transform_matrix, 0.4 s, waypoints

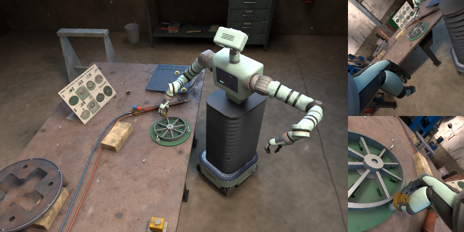R 429 -290 65, 0 0 -100, 100 -7 0, 18, tips 12 24 104, 20 53 104, 6 57 104. L 299 519 242, 0 0 -100, -64 77 0, 19, tips 13 -24 104, 18 -56 106, 3 -55 105. Base. Camera 1231 957 1361, -43 -61 -67, -78 63 -7
right matrix: 0.071 0.997 0.002 0.429 0.997 -0.071 -0.002 -0.290 -0.002 0.002 -1.000 0.065; gripper: 0.018; thumb: 0.012 0.024 0.104; index: 0.020 0.053 0.104; middle: 0.006 0.057 0.104
left matrix: -0.766 -0.643 -0.002 0.299 -0.643 0.766 0.003 0.519 -0.001 0.004 -1.000 0.242; gripper: 0.019; thumb: 0.013 -0.024 0.104; index: 0.018 -0.056 0.106; middle: 0.003 -0.055 0.105
base: 0.000 0.000 0.000

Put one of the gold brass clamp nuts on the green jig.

right matrix: 0.071 0.997 0.001 0.429 0.997 -0.071 0.005 -0.291 0.005 0.001 -1.000 0.062; gripper: 0.022; thumb: 0.011 0.022 0.104; index: 0.019 0.056 0.104; middle: 0.005 0.060 0.105
left matrix: -0.766 -0.643 -0.002 0.299 -0.643 0.766 0.004 0.519 -0.001 0.004 -1.000 0.242; middle: 0.004 -0.055 0.105
